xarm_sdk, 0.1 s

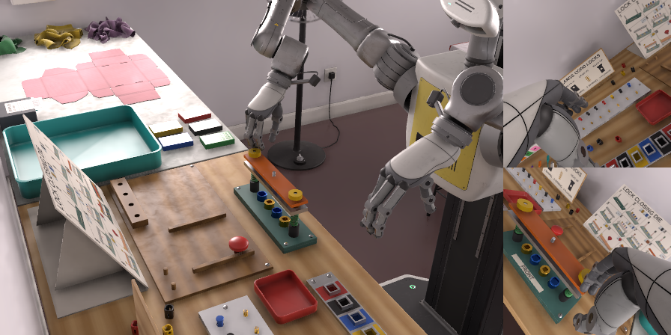R 474 -257 135, 0 0 -100, 94 33 0, 35, tips 14 24 134, 24 73 135, 7 78 135, -11 44 71. L 517 318 297, 0 0 -100, -100 0 0, 104, tips 9 10 133, 25 -112 135, 7 -113 135, -11 -113 131. Base. Camera 1088 926 882, -37 -76 -53, -90 44 0
right.set_servo_cartesian([473.7, -257.2, 135.0, 179.8, -0.1, 109.5])
right.set_gripper_position(291)
right.move_thumb(14.2, 23.7, 134.0)
right.move_index(24.3, 72.7, 134.6)
right.move_middle(7.1, 78.0, 135.5)
right.move_ring(-10.7, 43.5, 71.2)
left.set_servo_cartesian([516.8, 317.6, 297.5, 179.9, 0.1, -89.9])
left.set_gripper_position(850)
left.move_thumb(8.8, 9.9, 133.1)
left.move_index(24.9, -112.5, 134.8)
left.move_middle(6.5, -112.6, 135.3)
left.move_ring(-11.4, -113.1, 131.3)
base.move(0.0, 0.0, 0.0)

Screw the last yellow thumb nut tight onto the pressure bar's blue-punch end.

right.set_servo_cartesian([468.2, -234.6, 134.2, 180.1, -0.1, 109.8])
right.set_gripper_position(297)
right.move_thumb(14.2, 23.4, 133.9)
right.move_index(25.3, 75.9, 135.1)
right.move_middle(6.8, 78.5, 135.5)
right.move_ring(-10.4, 44.2, 70.6)
left.set_servo_cartesian([517.9, 318.5, 296.5, 179.9, 0.0, -89.9])
base.move(0.2, 0.0, 0.0)
